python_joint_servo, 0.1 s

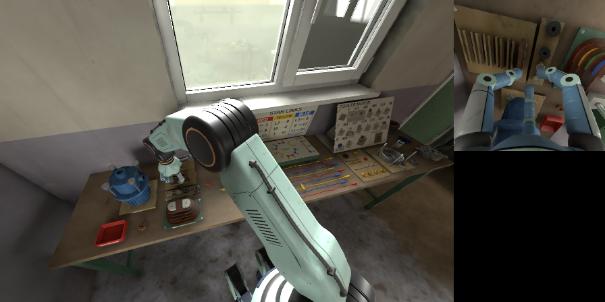R joints -23 35 83 -9 48 -121, 525 214 821, 8 -2 -100, -86 51 -8, 29, tips 0 -23 147, 20 11 147, -19 11 147. Torso joints 177. Base. Head -26 46. Camera 51 175 1428, 63 -30 -72, -44 -90 0
arm.servo_j([-0.396, 0.616, 1.457, -0.165, 0.835, -2.108])
arm.gripper.move(0.029)
arm.move_thumb(0.000, -0.023, 0.147)
arm.move_index(0.020, 0.011, 0.147)
arm.move_middle(-0.019, 0.011, 0.147)
torso.move(0.177)
base.move(0.000, 0.000, 0.000)
head.move(-0.451, 0.800)

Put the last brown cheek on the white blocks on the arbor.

arm.servo_j([-0.372, 0.658, 1.415, -0.169, 0.808, -2.382])
arm.gripper.move(0.030)
arm.move_index(0.020, 0.012, 0.147)
arm.move_middle(-0.020, 0.011, 0.147)
